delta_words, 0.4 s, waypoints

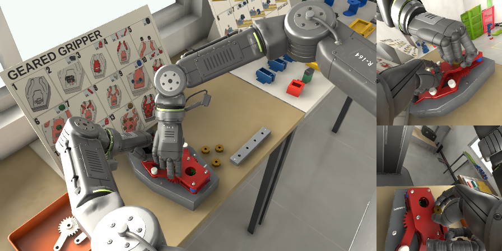R -20 626 469, 1 100 2, -5 2 -100, 17, tips 12 25 104, 20 54 104, 5 55 104, -8 34 53, -17 33 48. L -77 647 499, 36 93 -5, -68 22 -69, 0, tips 27 -65 79, 24 -92 102, 4 -33 54, -8 -31 50, -19 -31 46. Base. Camera 701, 1 72 69, 100 -1 0

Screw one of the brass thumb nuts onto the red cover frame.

R left 1 up 1 tipnear 1 cw 54 tipleft 1 close 16t503509498i499495499m500494498r500500498l500500498 L left 1 down 4 tipnear 1 tipleft 1t500500500i498510503m500500500r500500499l501500500 B500500500
